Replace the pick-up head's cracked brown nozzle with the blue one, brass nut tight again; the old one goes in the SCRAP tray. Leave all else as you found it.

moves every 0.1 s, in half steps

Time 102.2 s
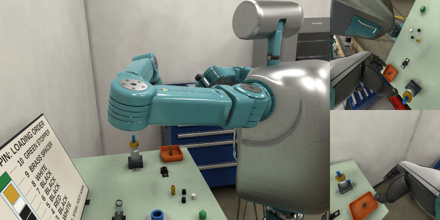C515 R516576518457583465438500578032t515514625i515579626m506543574e601545569 L493569463460584537408461489075t515498625i521408626m504408626e485530377

hold
hold
hold
hold
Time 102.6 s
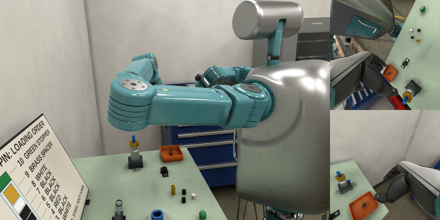C515 R516576518457583465438500578032t515514625i515579626m506543574e601545569 L493569463460584537408461489075t515498625i521408626m504408626e485530377

done
